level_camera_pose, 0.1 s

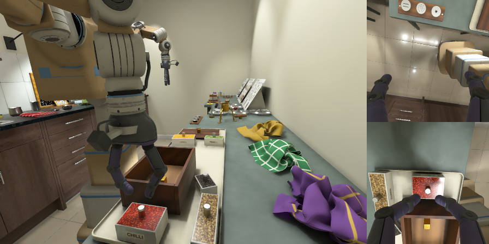R -95 194 276, 0 100 0, -97 0 25, 25, tips 0 -21 146, 0 20 146. L -110 17 1182, 0 100 0, -4 0 -100, 126, tips 0 75 146, 0 -74 147. Base. Camera 295, -1 24 97, 100 5 0
R476548319500600500403500525025t500500500i500500500 L473504546500600500496500400126t500500500i500500500 B500500500

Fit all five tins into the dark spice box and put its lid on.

R476549319500600500403500525025
